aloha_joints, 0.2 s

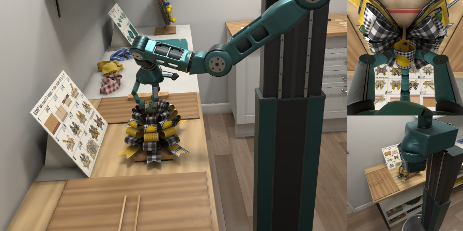R joints 103 46 60 -38 -105 -82, -105 -523 1039, 0 -17 -98, 88 -47 8, 36, tips 0 -31 153, 26 15 153, -15 9 148. Torso joints 812. Base. Camera 1268 -348 1633, -90 -5 -42, -3 100 -7
[1.804, 0.797, 1.056, -0.657, -1.830, -1.434, 0.24, 0.000, -0.031, 0.153, 0.026, 0.015, 0.153, -0.015, 0.009, 0.148, 0.812, 0.000, 0.000, 0.000]

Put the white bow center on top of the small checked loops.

[1.804, 0.798, 1.053, -0.656, -1.828, -1.433, 0.14, 0.000, -0.021, 0.150, 0.014, 0.008, 0.149, -0.015, 0.009, 0.149, 0.812, 0.000, 0.000, 0.000]
